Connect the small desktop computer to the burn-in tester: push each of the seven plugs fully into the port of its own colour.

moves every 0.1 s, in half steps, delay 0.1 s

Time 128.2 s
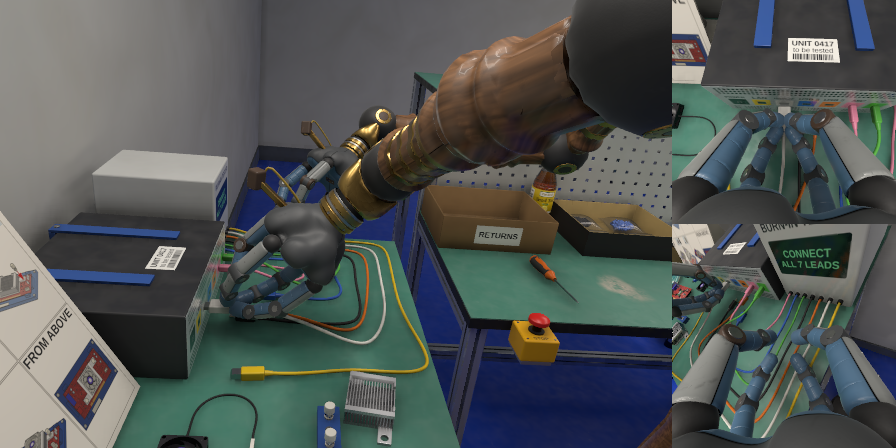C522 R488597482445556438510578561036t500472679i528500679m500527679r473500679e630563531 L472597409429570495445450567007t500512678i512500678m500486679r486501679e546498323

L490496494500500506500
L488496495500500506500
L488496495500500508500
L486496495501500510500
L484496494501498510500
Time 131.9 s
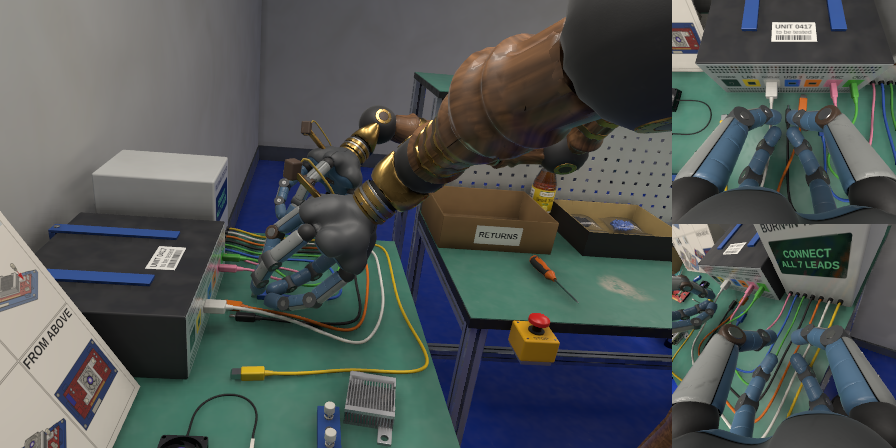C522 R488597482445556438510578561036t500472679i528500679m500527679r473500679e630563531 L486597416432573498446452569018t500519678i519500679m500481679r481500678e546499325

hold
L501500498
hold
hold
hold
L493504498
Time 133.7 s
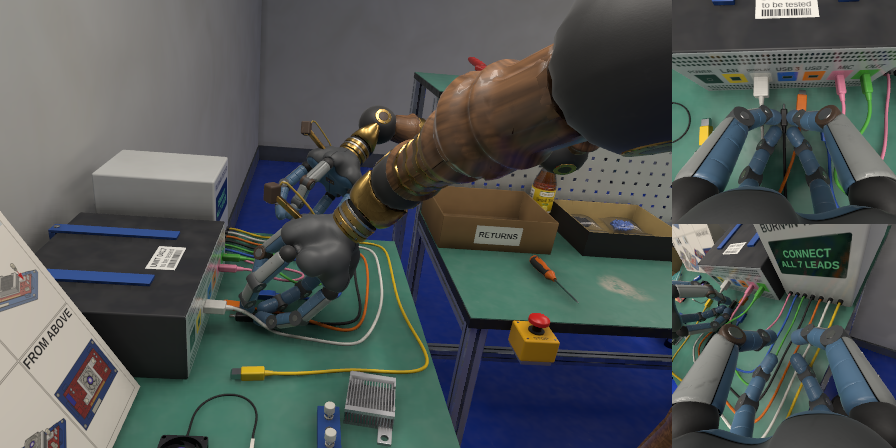C522 R487597482445556438510578561036t500472679i528500679m500527679r473500679e630563531 L480605416434575499446454570018t500519678i519500679m500482679r481500678e546502327

L502510499t500496500i495500500m500504500r504500500
L502510499
Lt500496501i496500500m499503501r504500501
Lt500499499i497500498m499502499r501499499
L499504496t500497498i495500497m498504498r503499498
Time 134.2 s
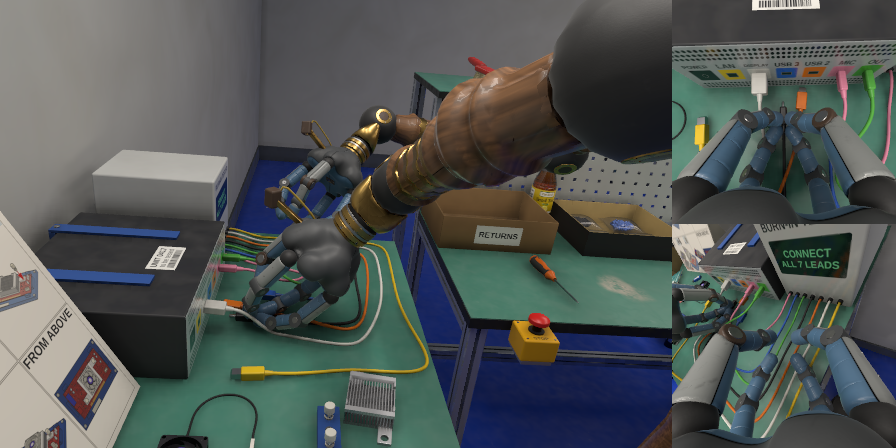C522 R488597482445556438510578561036t500472679i528500679m500527679r473500679e630563531 L480606417434575500446454570009t500514679i514500679m502486679r486502678e547503327

Lt500499500i499500500m498501500r501498500
Lm498500501r502498501
Lr502497501
Lr502497501
L499502496m497500501
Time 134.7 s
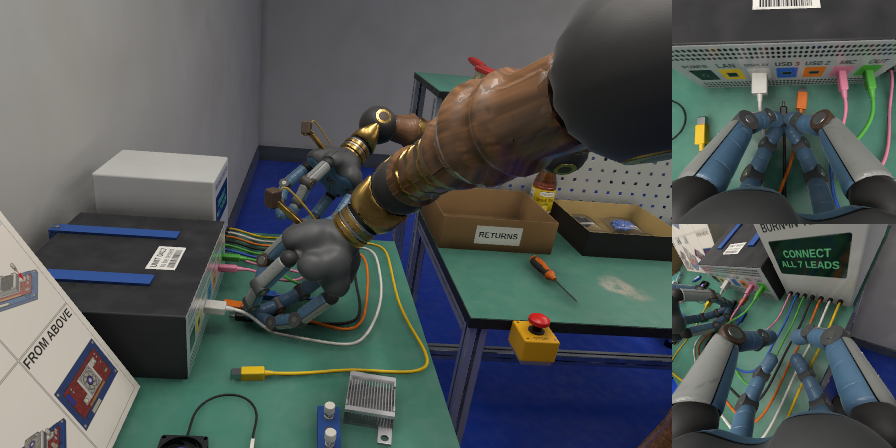C522 R488597482445556438510578561036t500472679i528500679m500527679r473500679e630563531 L480606417434575500446454570008t500514679i514500679m501487679r487502679e547503327

L499500496r501496501
Lr501496500
L499500496m497500500
L499498496r501496499
Lm497501499
L499498498m497501499r502496498
hold
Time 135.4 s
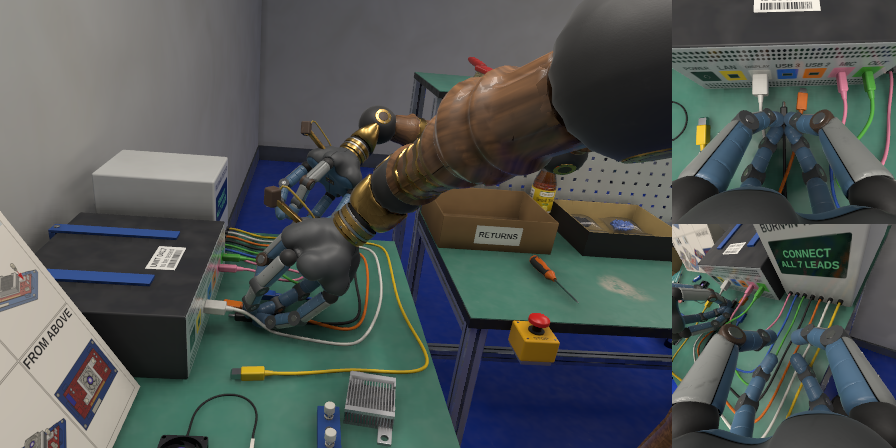C522 R487597482445556438510578561036t500472679i528500679m500527679r473500679e630563531 L480606416434575499446454570008t500514679i513500679m500486680r486501680e547503327

L501494498m497502499r503496498
L501492498
L501490498m498503498
L504488499r504497498
L504486499m498504498
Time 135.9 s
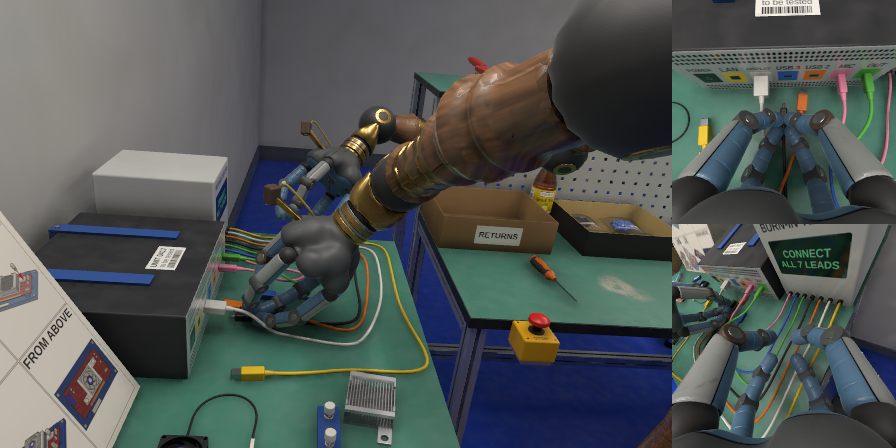C522 R487597482445556438510578561036t500472679i528500679m500527679r473500679e630563531 L480604416434575499446454570009t500513679i513500679m499485680r485499680e546502327

L504488499m498505498
Lr505498497
Lm498505497
Lm498505497
Lm498505497r505498497
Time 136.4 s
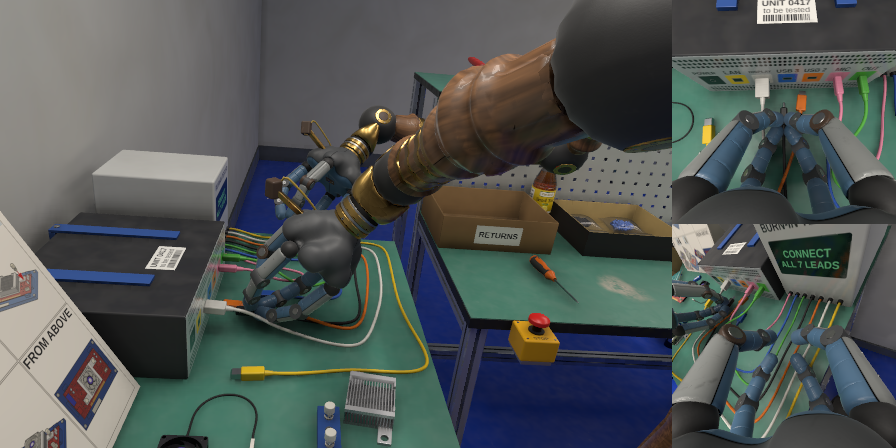C522 R487597482445556438510578561036t500472679i528500679m500527679r473500679e630563531 L480603416434575499446454570008t500513679i513500679m500486679r486500679e546501326

Lm498505497
Lm498506497
hold
hold
Lm497506497r505497498
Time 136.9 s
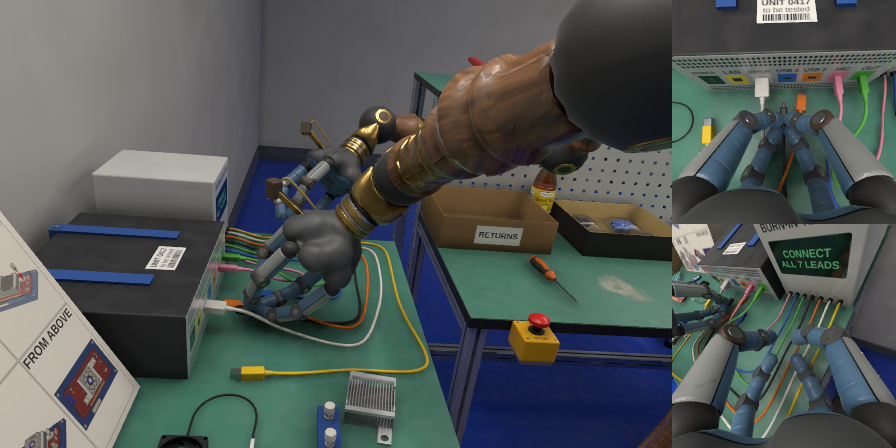C522 R487597482445556438510578561036t500472679i528500679m500527679r473500679e630563531 L480603416434575499446454570008t500513679i513500679m501486679r487500679e546501326

hold
L503492497
L508484498501500502500
L509472495502500506500m497506497
L509460494502498514500
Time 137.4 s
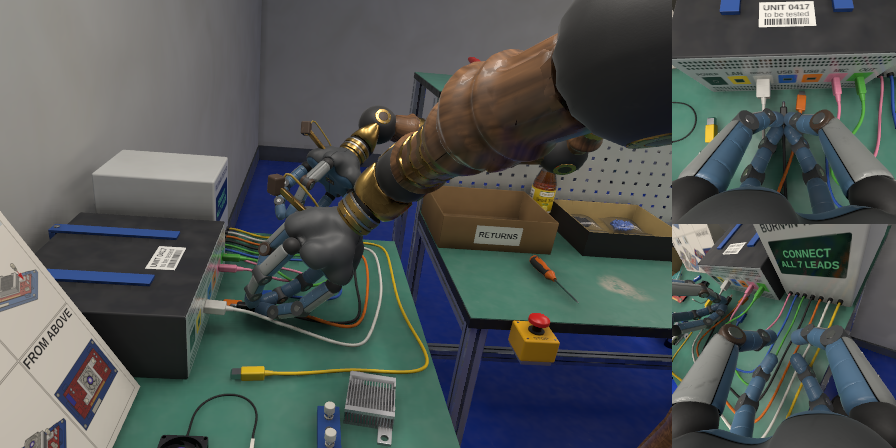C522 R487597482445556438510578561036t500472679i528500679m500527679r473500679e630563531 L481600416433574500447452570008t500513679i513500679m500486679r487500679e546500325

L507460481500494516500
L507472463499488513500e499488490
L503484449498482509500
L503492448500482506500
L503496448499482504500m496506497
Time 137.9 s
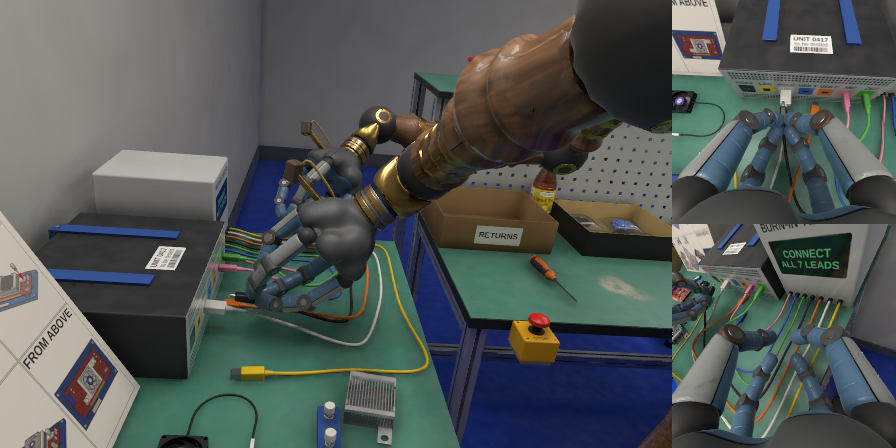C522 R487597482445556438510578561036t500472679i528500679m500527679r473500679e630563531 L482593406426566491445447564008t500513679i513500679m500487679r487500679e546497320

L503496448499482502500
L503496448498482501500
L502498446498482501500
L502498446499482502500m496507497
L502498446501484502500
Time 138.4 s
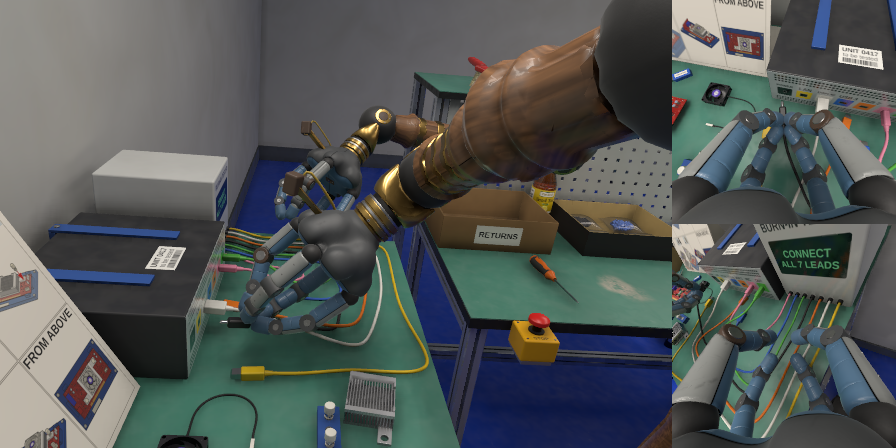C522 R487597482445556438510578561036t500472679i528500679m500527679r473500679e630563531 L482593391427565478436446554007t500513679i513500679m500487679r487500679e548499314

L499498451499490502500r506497497
L493500458
L491500475499508502500e502486483
L493498498501520502500m497506497r506496497e502484483
L497498513500526500500
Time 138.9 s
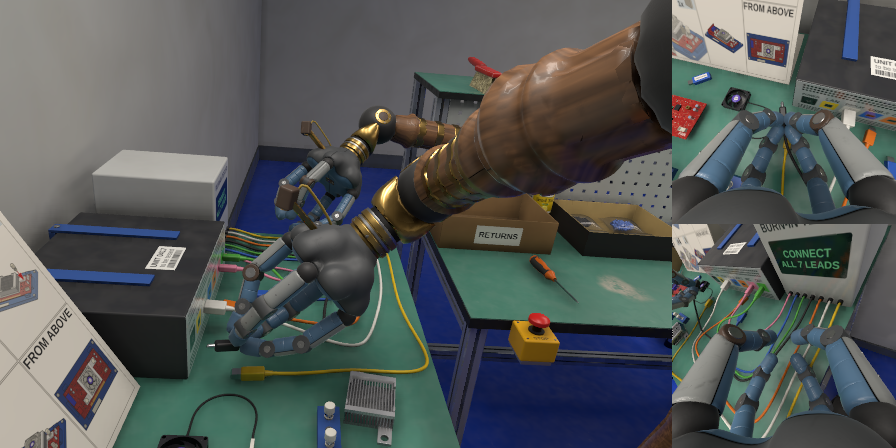C522 R487597482445556438510578561036t500472679i528500679m500527679r473500679e630563531 L480593383425564480438445556007t500513679i513500679m500487679r487501679e549496307

L501500520500528500500
L499504521501528498500
L496506522502528493500
L492510517501522489500
L486514508500510485500
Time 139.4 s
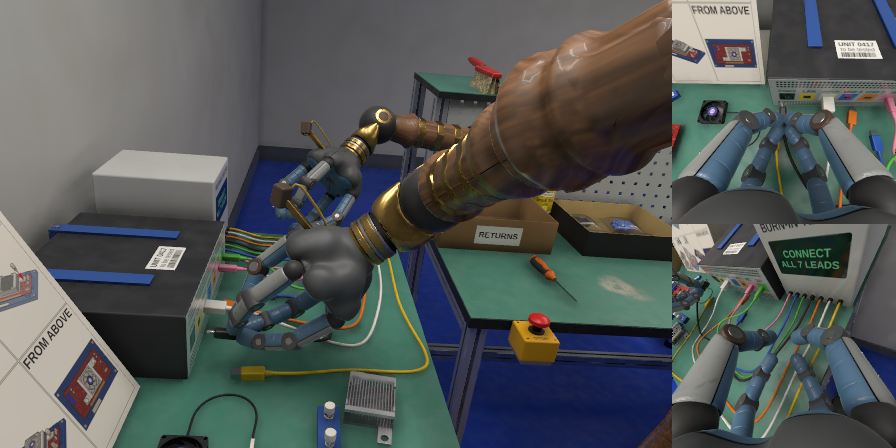C522 R487597482445556438510578561036t500472679i528500679m500527679r473500679e630563531 L478595389426567499451448570007t500513679i513500679m500487679r487501679e550493303

L484512500500504485500m497505496r506495496
L487506499502502491500
L495502497
hold
L501498498
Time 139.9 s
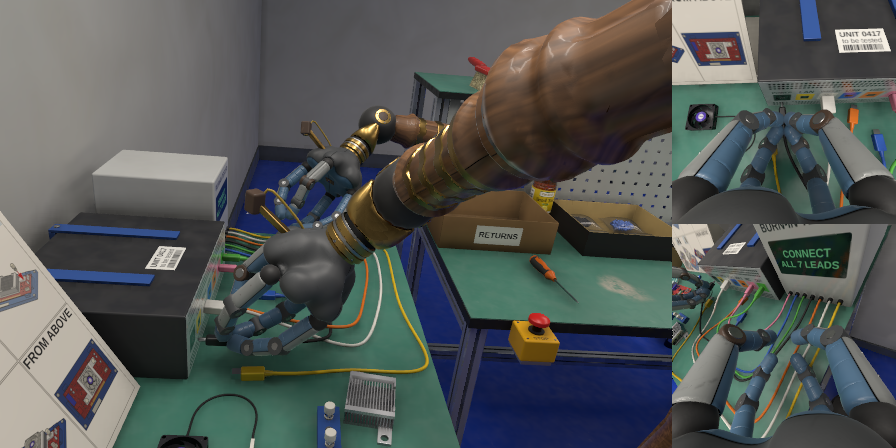C522 R487597482445556438510578561036t500472679i528500679m500527679r473500679e630563531 L476597390431572500449451571007t500513679i513500679m500487678r487500678e549492304

hold
hold
Lm496506498
Lr506496497
hold
hold
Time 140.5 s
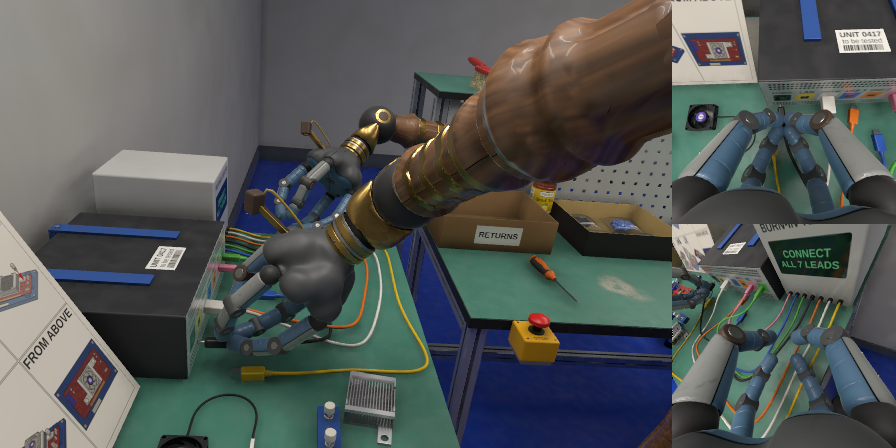C522 R487597482445556438510578561036t500472679i528500679m500527679r473500679e630563531 L475597390431572500449451570007t500513679i513500679m499487679r488499678e549492304

hold
Lm498506497r505497498
hold
hold
hold
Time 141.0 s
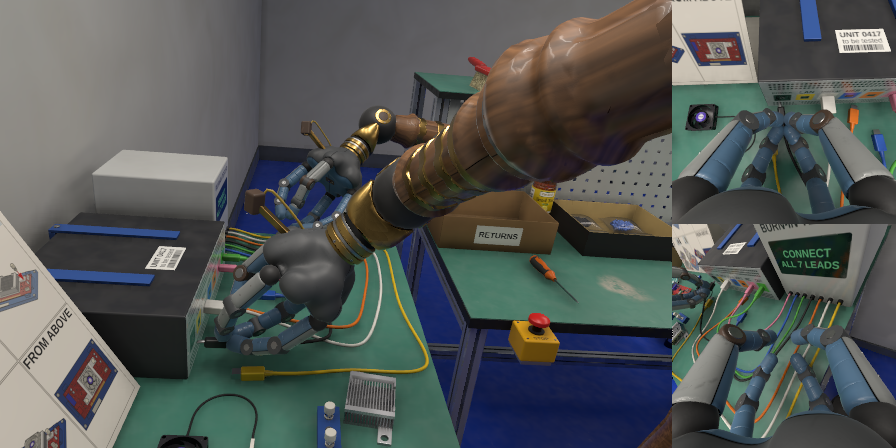C522 R487597482445556438510578561036t500472679i528500679m500527679r473500679e630563531 L475597390431572500449451570007t500513679i513500679m499487679r488499679e549492304

L499496498499508498500r504497498e499488498
L495494497499514498500e500486494
hold
L499498496m499505497
L497498497m499505496r503497498
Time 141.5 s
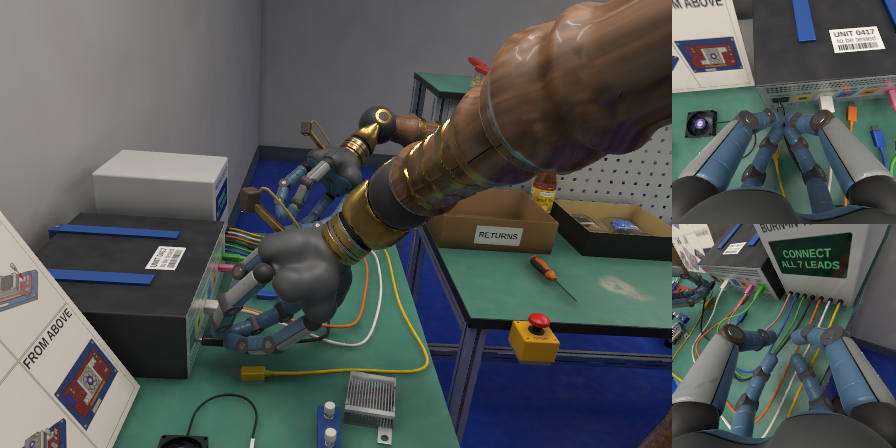C522 R487597482445556438510578561036t500472679i528500679m500527679r473500679e630563531 L474597390432573504453452574007t500513679i513500679m499487679r488500679e550490302

hold
L499498498
L498498499
L496498499r502498499
L495498497
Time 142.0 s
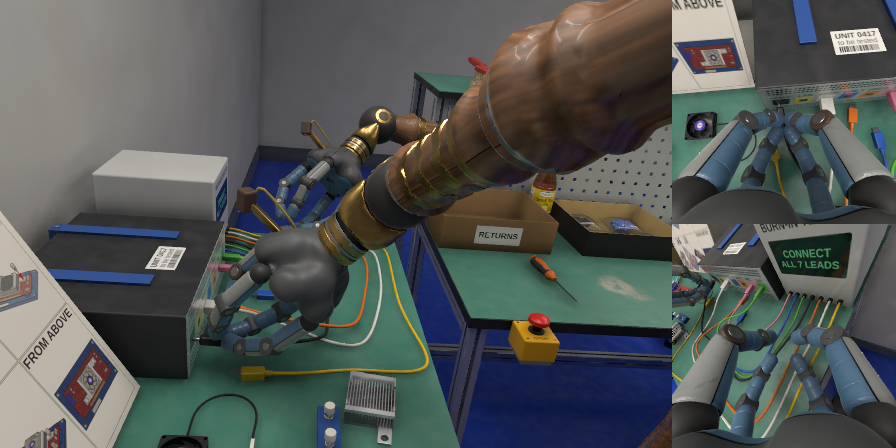C522 R488597482445556438510578561036t500472679i528500679m500527679r473500679e630563531 L473597390432573504453452574008t500513679i513500679m499486678r487499679e549490303

L493498498
L491498496
L491496496m502507497
L488494495m504507498
L486494495
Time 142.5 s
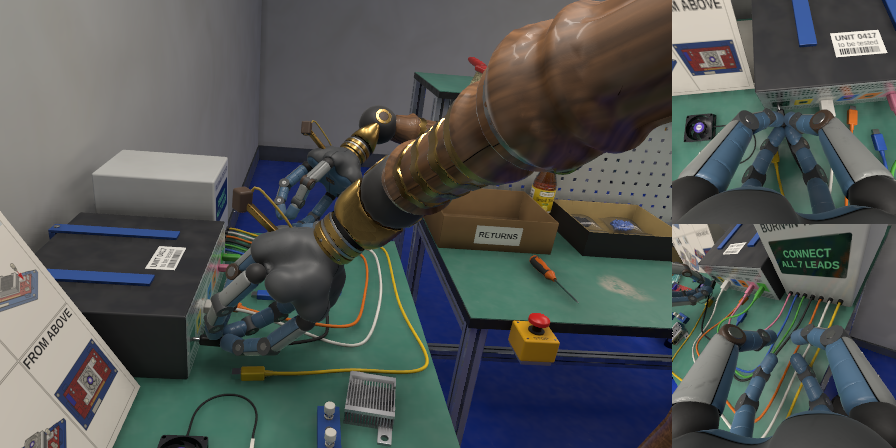C522 R488597482445556438510578561036t500472679i528500679m500527679r473500679e630563531 L472597390432573504453452574009t500513679i513500679m495486679r484500680e549490303

L486494493501500502500m506508497r507498497
L488496495m504506497
L495496497m500499500r501500500
L498494499r499501500
L498494499m499498501
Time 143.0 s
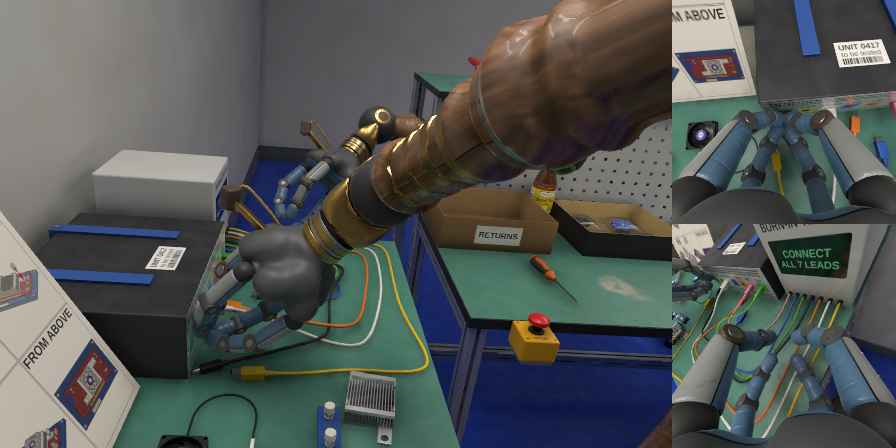C522 R487597482445556438510578561036t500472679i528500679m500527679r473500679e630563531 L469596389432573504453451574006t500513679i514500679m501488678r487499679e549490303

L498498499
hold
hold
hold
L510496499500494500500t500505500i505500500m500495500r495500500e497498511
L518496499500486500500m500494500e496502516
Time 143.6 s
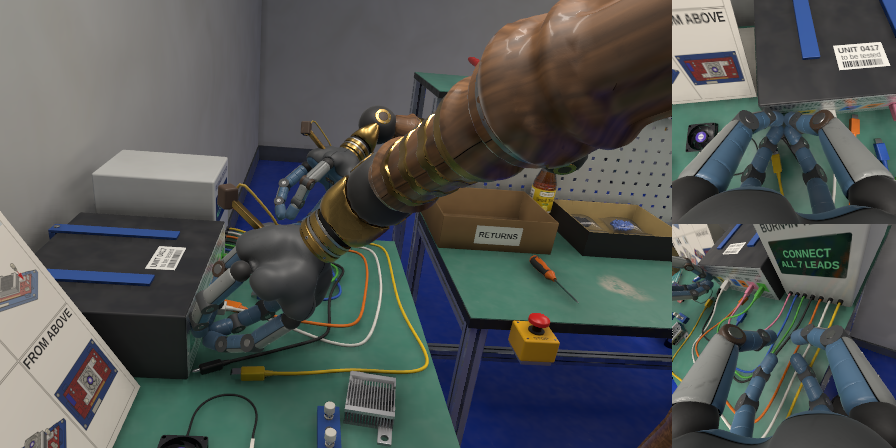C522 R487597482445556438510578561036t500472679i528500679m500527679r473500679e630563531 L469596389432573503451451573008t500514679i514500679m500486679r486500679e549489303

L523496502500480500500r495500500e494510524
L528496505500474500500
L528498505498472501500i501500500
L524502506498470501500
L519502509500470500500
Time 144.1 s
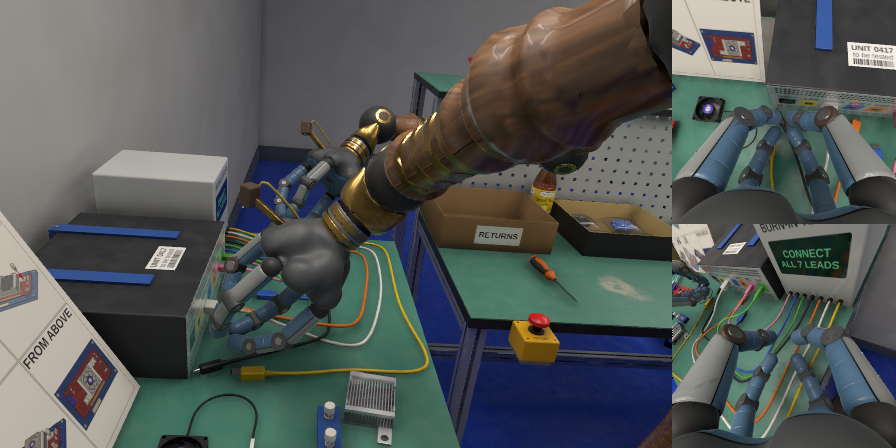C522 R487597482445556438510578561036t500472679i528500679m500527679r473500679e630563531 L476596390433573487436451559018t500518679i519500679m500481679r481500679e548493311

L518506512499472498500
L514506513499472498500
L512504513499472498500
L513506511500476500500
L511504510500480500500
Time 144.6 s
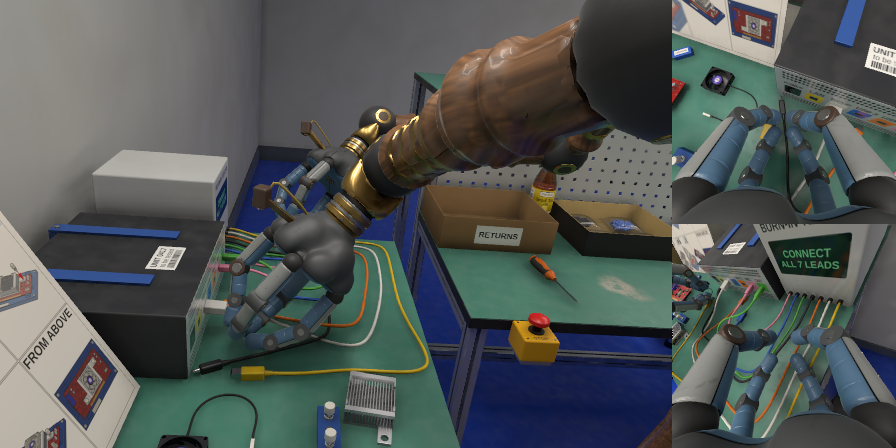C522 R487597482445556438510578561036t500472679i528500679m500527679r473500679e630563531 L479598393439574471422452540018t500518679i519500679m500481679r481500679e546499322

L507502504500488500500
L502500501500494500500
L502498499
hold
hold
hold
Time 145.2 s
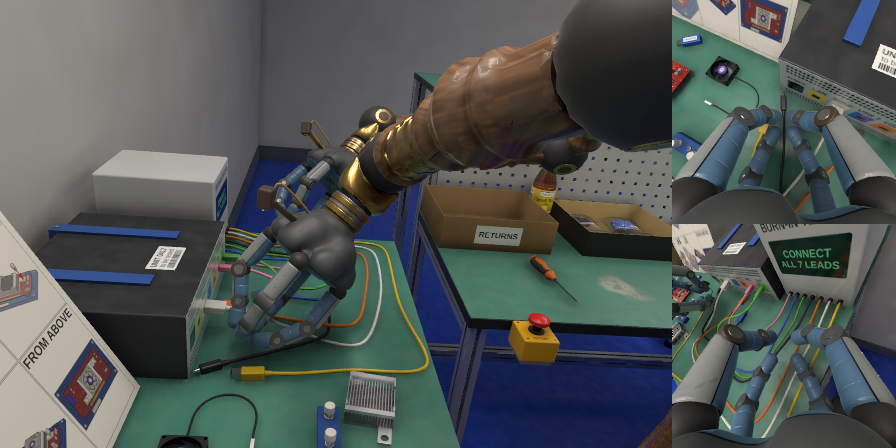C522 R487597482445556438510578561036t500472679i528500679m500527679r473500679e630563531 L480598394442574467419452535018t500518679i519500679m500481679r481500679e546501326

hold
L499504496500498500500
L494512493
L490520492500498500500
L490524492500496500500
L490522492
L491518490
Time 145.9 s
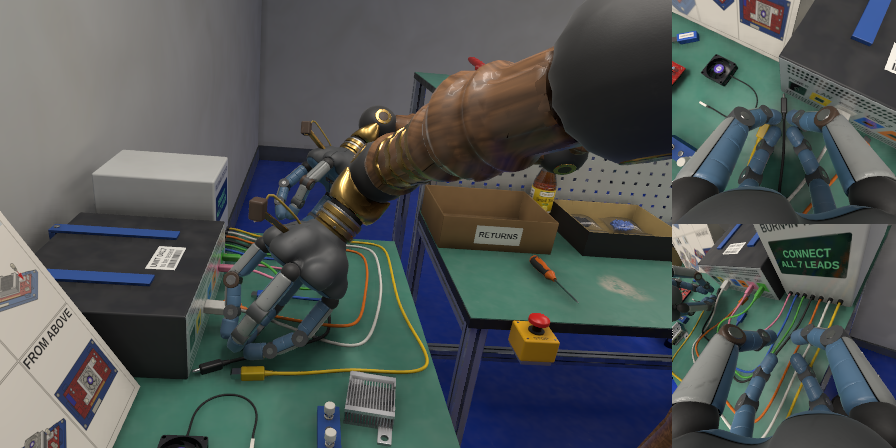C522 R487597482445556438510578561036t500472679i528500679m500527679r473500679e630563531 L477603392443574465418453533018t500518679i519500679m500481679r481500679e547505328

L489510489
L484502488
L484498488
L489498490
L494498493
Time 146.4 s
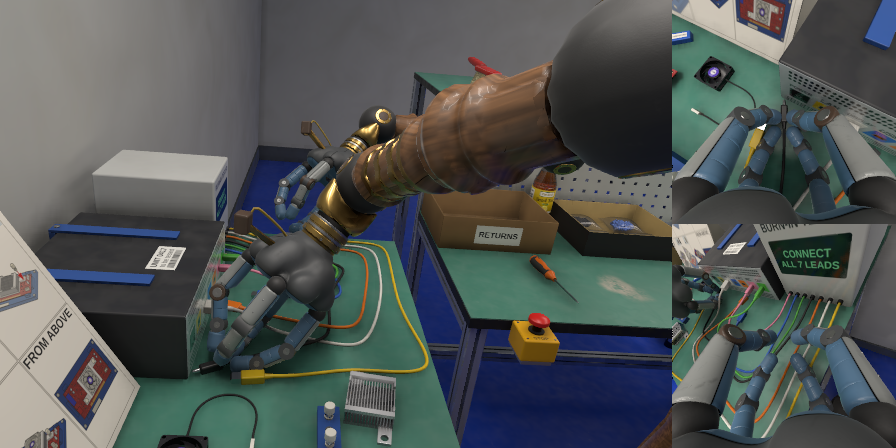C522 R487597482445556438510578561036t500472679i528500679m500527679r473500679e630563531 L473605390443574465418453533018t500518679i519500679m500481679r481500679e547505327

hold
hold
hold
hold
L502500499t500497500i497500500m500503500r502501500
L502506499t500494500i495500500m500505500r505500500
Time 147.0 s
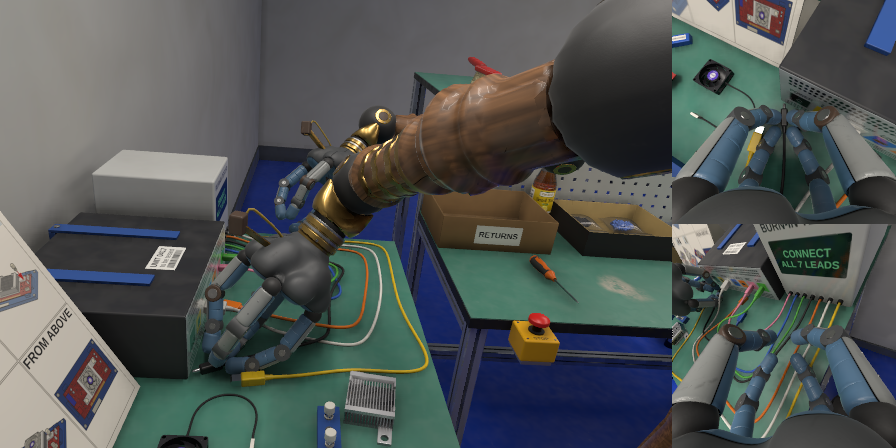C522 R487597482445556438510578561036t500472679i528500679m500527679r473500679e630563531 L473605389443574466418453533017t500518679i518500679m500481679r482500679e547505327

L501508498i495500500m500506500
L501506498t500499499i498500499m499501499r500499500
Lt500496498i494500497m498505497r504499498
Lt500499500i498500500m498501500r502499501
Lm497502501r503498501
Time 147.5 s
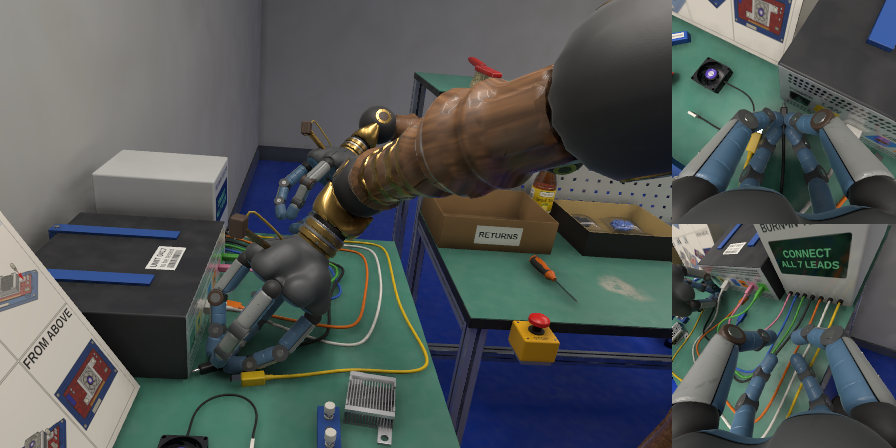C522 R487597482445556438510578561036t500472679i528500679m500527679r473500679e630563531 L473606389443574466418453533007t500512679i513500678m502486678r487501678e547506327

Lr501498501
Lr501498500
Lm496502500
L501502496r501497500
L501500496m495502499
hold
L501500498r502496499
L501498498
Lm495502498
L501498498r503496498
L501496498m495503498
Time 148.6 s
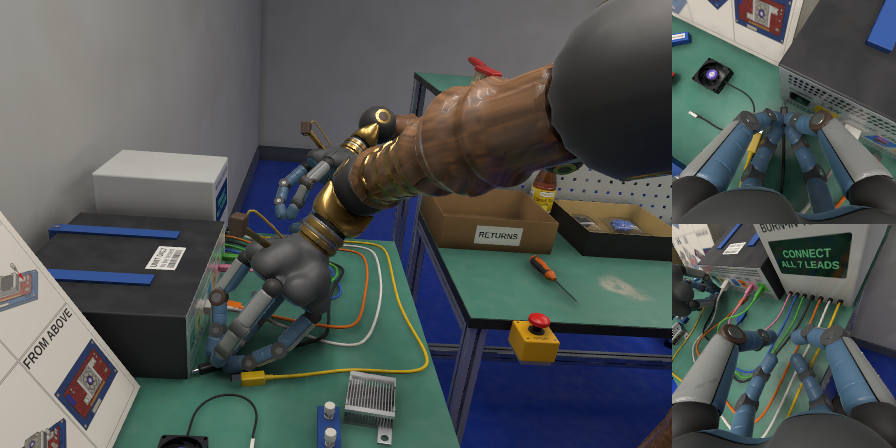C522 R487597482445556438510578561036t500472679i528500679m500527679r473500679e630563531 L473606389443574465418453533008t500513680i513500680m500486680r486501680e547506327

L501494498
L504492499m496504498r504497498
L506488500m496505497
L509486502r505497497
L509488504r506497497
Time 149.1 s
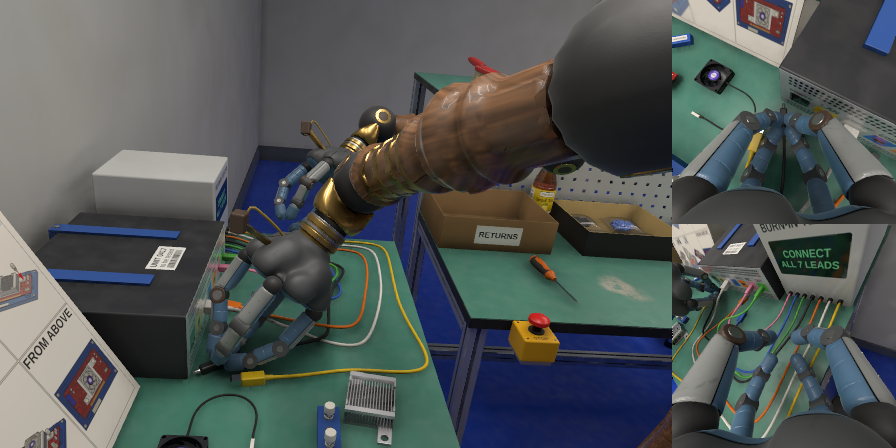C522 R487597482445556438510578561036t500472679i528500679m500527679r473500679e630563531 L473604389443574465418453533008t500513679i513500679m500486680r485500680e547504326

L509492504m497506497
L509494502
L506496500
Lr507497496
Lm497506497
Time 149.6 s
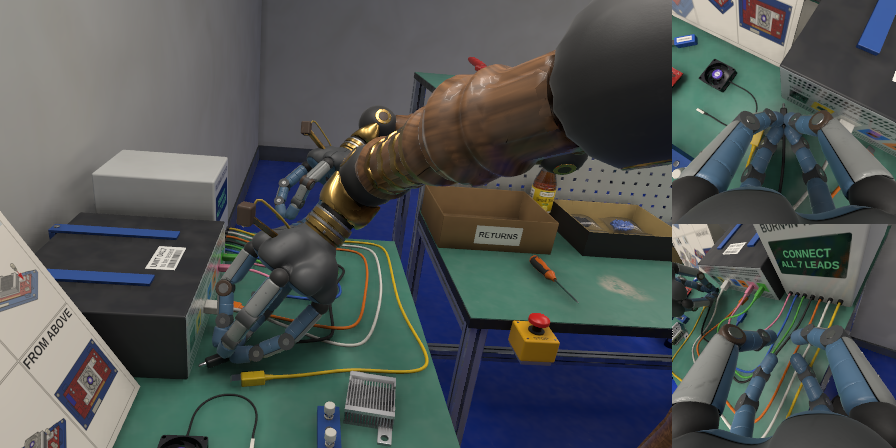C522 R487597482445556438510578561036t500472679i528500679m500527679r473500679e630563531 L475603390443574465418453533007t500513679i513500679m500486679r486500680e547504326

hold
Lm496507497
hold
L504496499501506502500r507497496
L506494498501512502500
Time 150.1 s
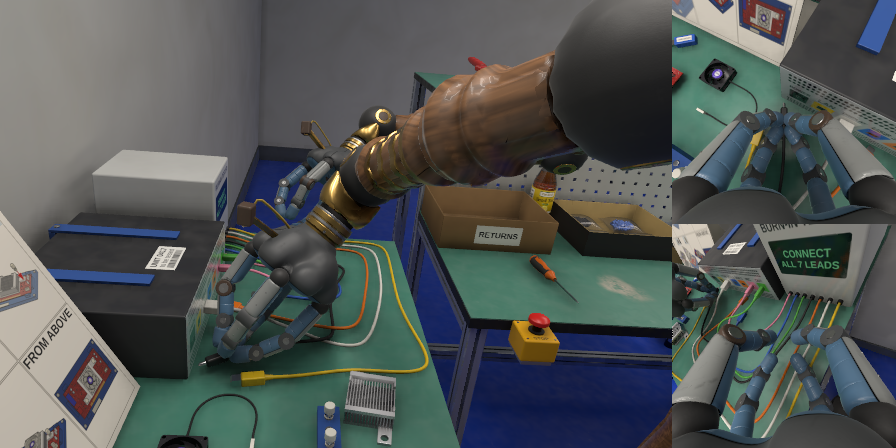C522 R487597482445556438510578561036t500472679i528500679m500527679r473500679e630563531 L475603391442574466419453534007t500513679i513500679m500487679r486500679e547503326

L507492496499520502500m496507496r508497496
L509490495499526502500e499478471
L509488495501528502500r508496496
L511490495501530502500
L509490494501530502500
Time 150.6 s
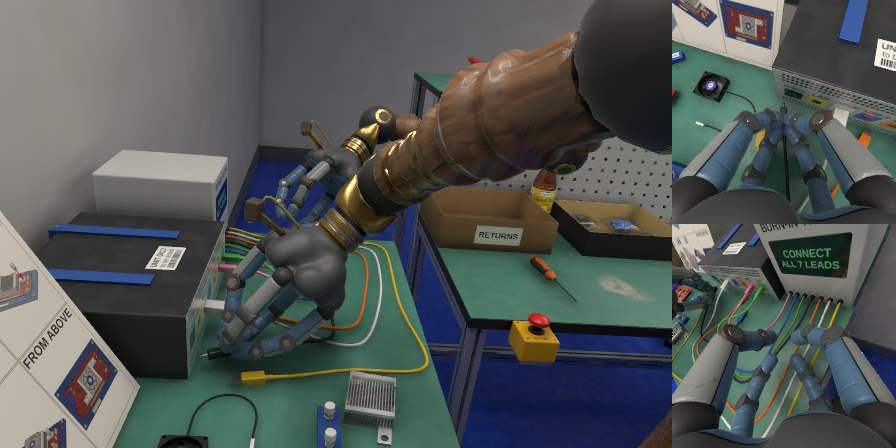C522 R487597482445556438510578561036t500472679i528500679m500527679r473500679e630563531 L476601391436573477428451549006t500513679i513500679m500487679r487501679e547499319

L507488494501530502500
L505488495501530502500
L504490491501530502500
L502490491501526502500r508495496
L498490494501520502500
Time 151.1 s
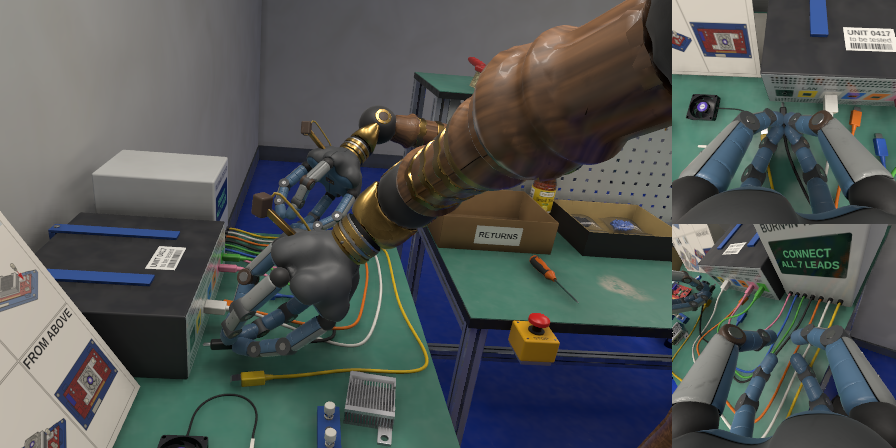C522 R487597482445556438510578561036t500472679i528500679m500527679r473500679e630563531 L477598390430571498447450569006t500513679i513500679m500487679r487501679e549492304

L495494497500512500500r509495496
L494498500m496507496
L496498499
hold
Lr508495495
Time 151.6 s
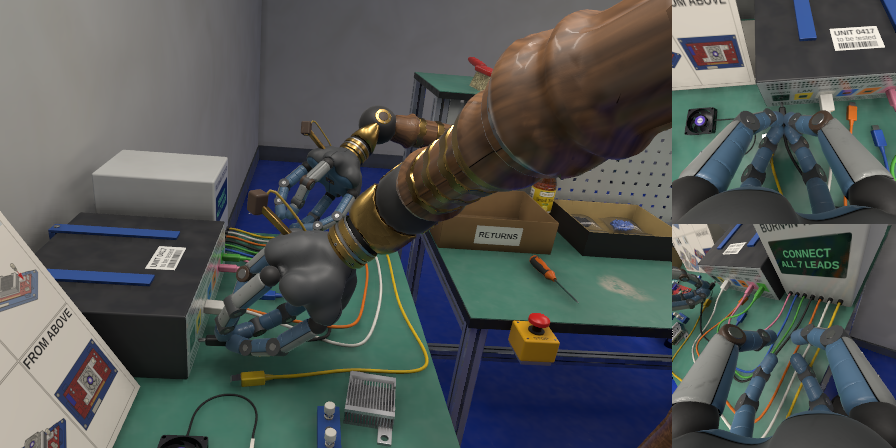C522 R487597482445556438510578561036t500472679i528500679m500527679r473500679e630563531 L476597390430571503453450573006t500513679i513500679m500487679r487500679e549491303

hold
L501498498
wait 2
Lr509494495
Lm495507495
hold
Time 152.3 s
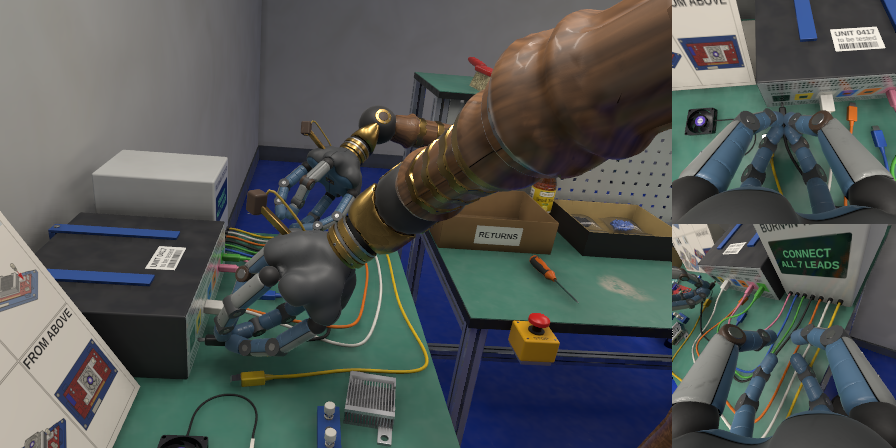C522 R487597482445556438510578561036t500472679i528500679m500527679r473500679e630563531 L475597390430571503453450573006t500513679i513500679m500487679r487500679e549491303

hold
L500496500501498502500m495508496
L498496499
L498498499501498502500r509495494
L499498498e497498511
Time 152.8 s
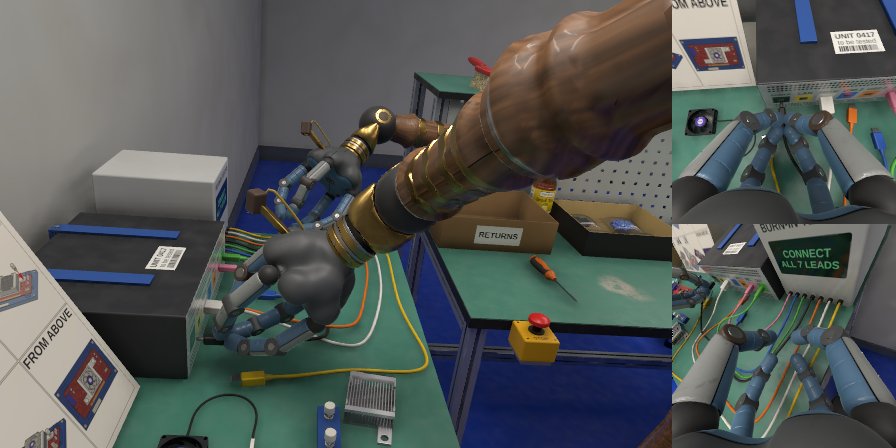C522 R487597482445556438510578561036t500472679i528500679m500527679r473500679e630563531 L475597390429570502452450572007t500513679i513500679m500487679r487500679e549491303

L499498498
Lm495509496
L499498498
L498498499m495508496r508495496
L496498499
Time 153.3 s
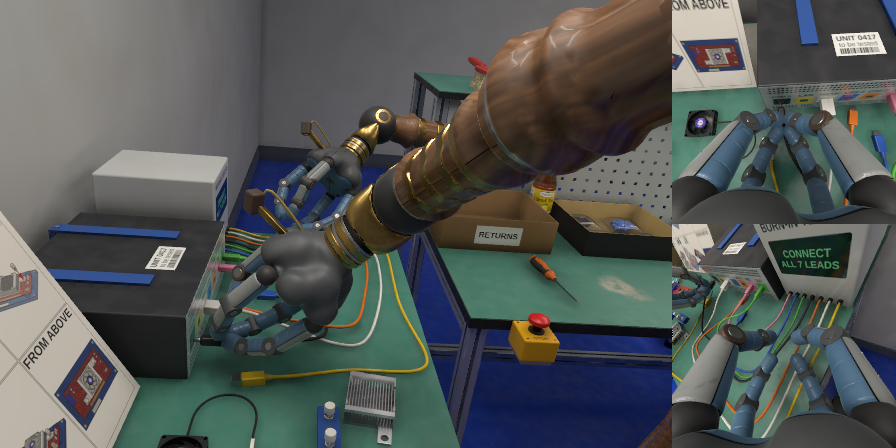C522 R487597482445556438510578561036t500472679i528500679m500527679r473500679e630563531 L474597390429570502452450572006t500513679i513500679m499488679r488500678e549490304

L495498497r508495496
L493496496
L491496496m497508495
L489496497m498509495
L488494495m500509495
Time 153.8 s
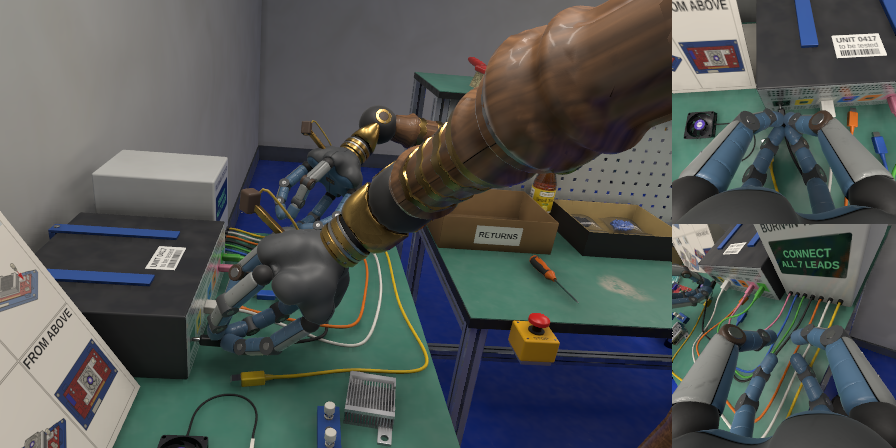C522 R488597482445556438510578561036t500472679i528500679m500527679r473500679e630563531 L473597390429571502452450572007t500513679i513500679m497486679r486500679e549490304

L488494495m501510495
L486494493
L486494493m502510495
L483494492m503511494r511496494
L481494493m504511494
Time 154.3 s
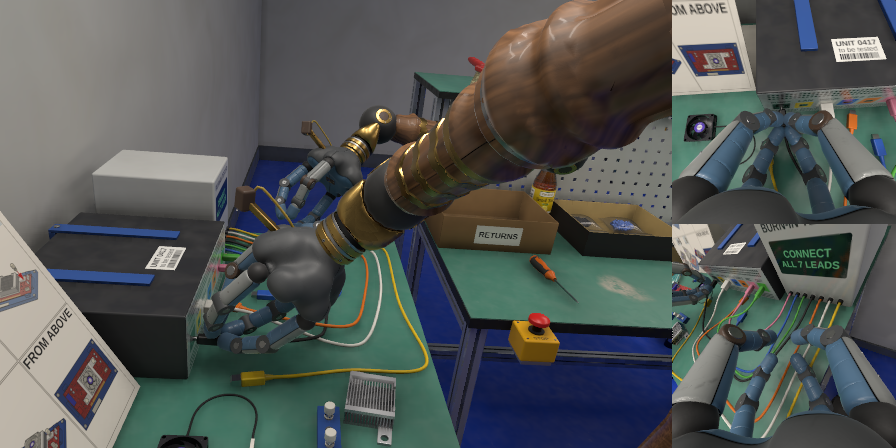C522 R488597482445556438510578561036t500472679i528500679m500527679r473500679e630563531 L472596390430571503452450572008t500513679i513500679m496485680r485499680e549490304

L480494493m505512494r512497494
Lr512498493
Lm506513493r513499493
L481496493m507514493
Lm508514493r514499493
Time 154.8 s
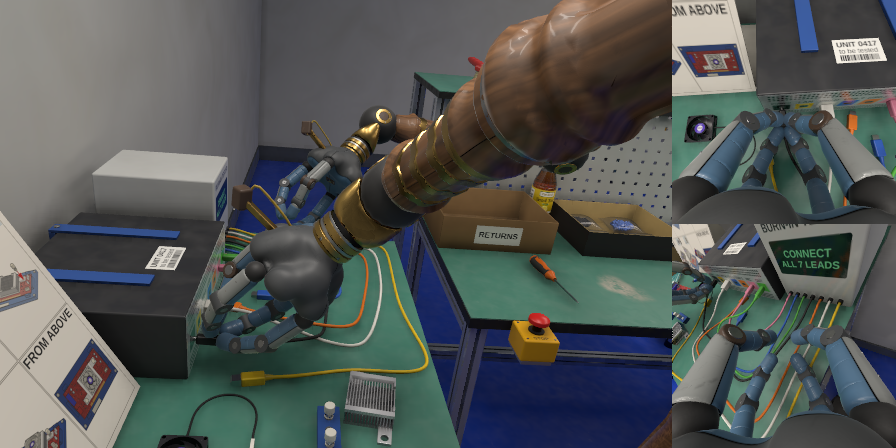C522 R488597482445556438510578561036t500472679i528500679m500527679r473500679e630563531 L472596390430572503452450572008t500513679i513500679m496485680r485498680e549490304

hold
Lm508515492r514500492
hold
L486496493m506514492
L488494493
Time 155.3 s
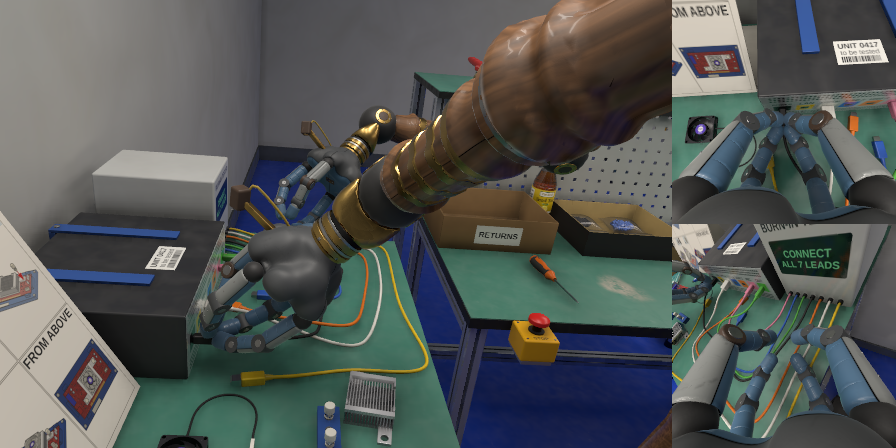C522 R488597482445556438510578561036t500472679i528500679m500527679r473500679e630563531 L471596389430572502451450572007t500513679i513500679m500487679r488500679e549490304

L488492493
Lr511498494
hold
hold
L493496496
L497498497
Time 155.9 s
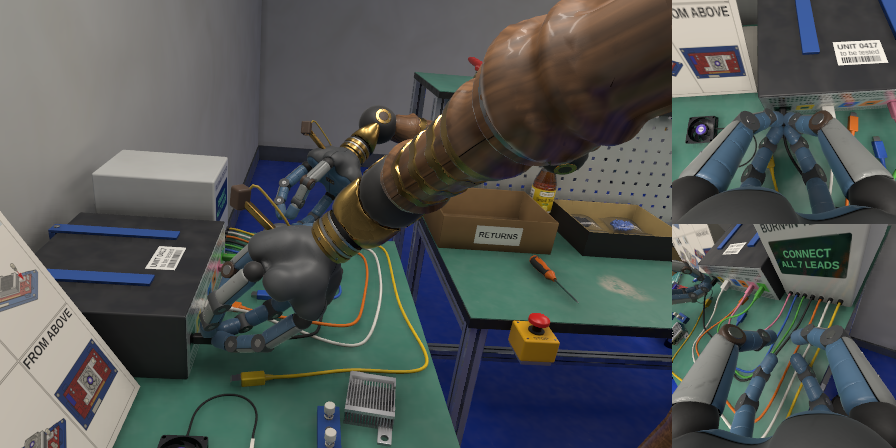C522 R488597482445556438510578561036t500472679i528500679m500527679r473500679e630563531 L471596389430571502452450572006t500513679i513500679m501487679r488500679e549490304

L501500498r510498494
L506498498t500502499i502500499m504511493r507498494
Lt500506499i505499499m503506494r502497495
Lm501503495r500497495
L501498498t500504500m500500496r499497496
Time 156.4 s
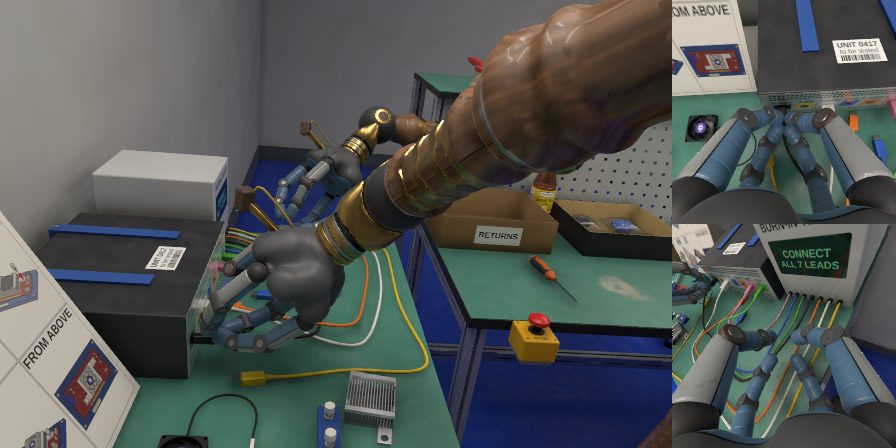C522 R487597482445556438510578561036t500472679i528500679m500527679r473500679e630563531 L472596389429570502452450572007t500518679i518501679m504491675r490500675e549490304

L504498499i501499500m498495501r495499501
L506492500m497492504r493501504
L508482500m496492505r494501505
L516478498m497494504r496501504
L520480499e499484498
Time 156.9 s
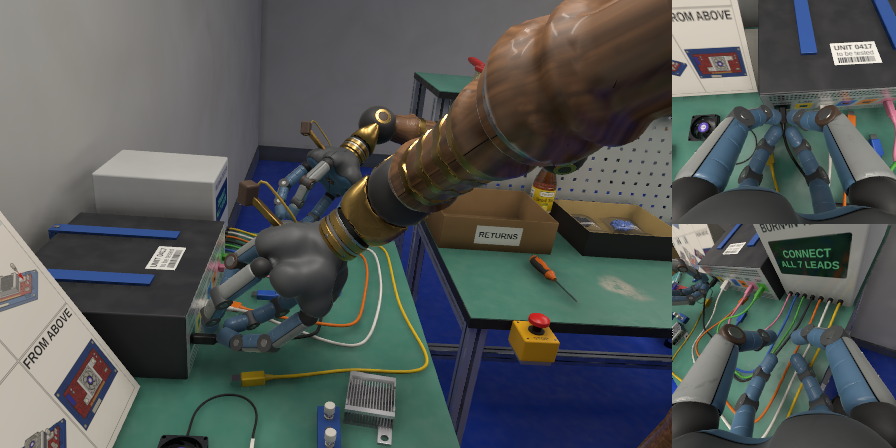C522 R487597482445556438510578561036t500472679i528500679m500527679r473500679e630563531 L473594389429570502452450572016t500519679i519500679m501484677r482500678e549489303

L514486498
hold
hold
hold
L521498494500492500500
L543498491499484498500
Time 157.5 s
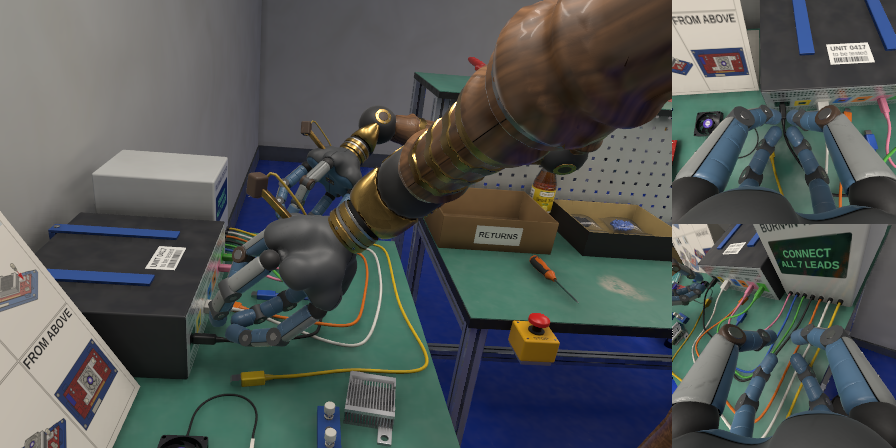C522 R487597482445556438510578561036t500472679i528500679m500527679r473500679e630563531 L475592389429570501452450572018t500519679i519500679m500482679r481500679e549487303

L563500487499478496500
L573506485501474496500e497516513
L564520485501476498500
L549534489499480498500
L531530494498488499500
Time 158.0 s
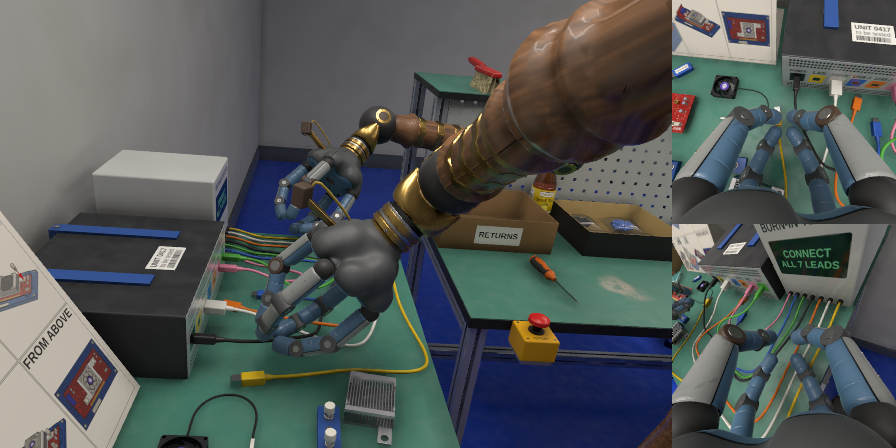C522 R488597482445556438510578561036t500472679i528500679m500527679r473500679e630563531 L492595386432572488437450560018t500519679i519500679m500482679r481500679e549493305

L514514496498494499500
L505504497
hold
hold
hold
hold
